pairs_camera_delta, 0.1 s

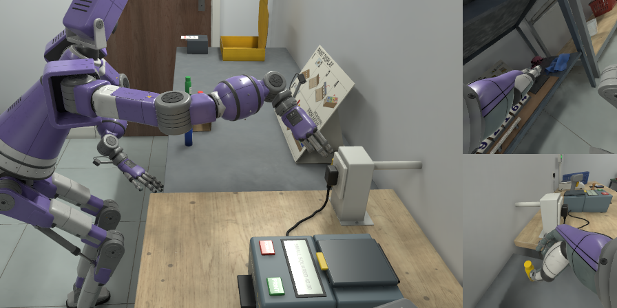R 257 -21 1306, 61 65 44, 12 47 -87, 44, tips 15 17 124, 24 76 126, 6 76 125, -10 40 66. L -364 154 1829, 16 91 37, -88 -4 47, 29, tips 56 -104 74, 27 -143 97, 4 -153 102, -18 -145 98. Base. Camera 1566, 3 -88 -47

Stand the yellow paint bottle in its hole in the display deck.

R: position x=+4 y=+4 z=+2 grip=+1 thumb thumb_x=+0 thumb_y=+0 thumb_z=+0 ring ring_x=+0 ring_y=+0 ring_z=+0 | L: position x=+0 y=+0 z=+0 grip=+1 thumb thumb_x=+0 thumb_y=+0 thumb_z=+0 index index_x=+0 index_y=+0 index_z=+0 middle middle_x=+0 middle_y=+0 middle_z=+0 ring ring_x=+0 ring_y=+0 ring_z=+0 | base forward=+0 left=+0 turn_left=+0.0
